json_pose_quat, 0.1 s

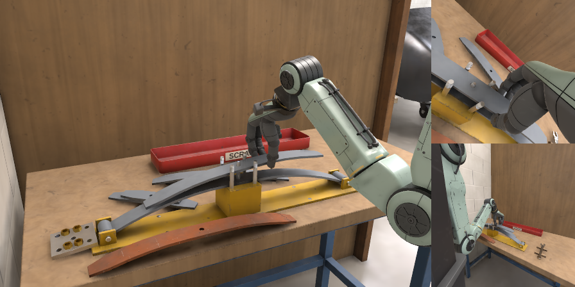R 496 -159 138, -4 -7 -100, 85 -52 0, 39, tips 20 26 148, 31 84 150, 8 84 150, -14 51 68. Base. Camera 85 653 516, 53 -77 -35, -82 -57 0
{"arm": {"position": [0.496, -0.159, 0.138], "rotation": [0.021, 0.872, 0.489, -0.035], "gripper": 0.039, "thumb": [0.020, 0.026, 0.148], "index": [0.031, 0.084, 0.150], "middle": [0.008, 0.084, 0.150], "ring": [-0.014, 0.051, 0.068]}, "base": [0.000, 0.000, 0.000]}

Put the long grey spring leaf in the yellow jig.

{"arm": {"position": [0.496, -0.159, 0.135], "rotation": [0.021, 0.872, 0.489, -0.026], "gripper": 0.024, "thumb": [0.022, 0.056, 0.140], "index": [0.029, 0.069, 0.146], "middle": [0.008, 0.071, 0.145]}}
